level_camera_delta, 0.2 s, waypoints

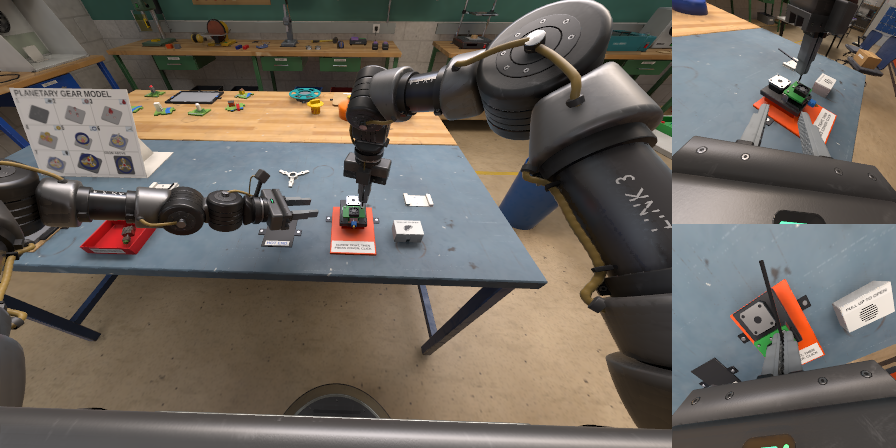R 79 420 487, 0 100 0, 94 0 -34, 3. L -72 421 447, 84 34 41, 44 0 -90, 42. Base. Head 1 48. Camera 522, 0 74 68, 100 0 0

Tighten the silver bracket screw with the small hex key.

R497500499499387500497 L501499500 B501500500
